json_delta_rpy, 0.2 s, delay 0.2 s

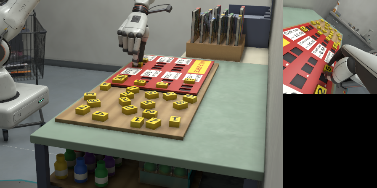R 520 308 907, 0 -3 -100, -4 -100 3, 13, tips 21 43 176, 22 91 178, 10 64 92, -14 60 82, -31 59 74. Base. Camera 949 -1244 1319, -24 91 -33, 96 26 2

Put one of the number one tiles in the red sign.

{"arm": {"grip": 0.14, "middle": {"middle_x": 0.1, "middle_y": -0.1, "middle_z": 3.0}, "ring": {"ring_x": 0.2, "ring_y": -3.3, "ring_z": 5.2}, "little": {"little_x": -0.5, "little_y": -1.0, "little_z": 2.1}}}
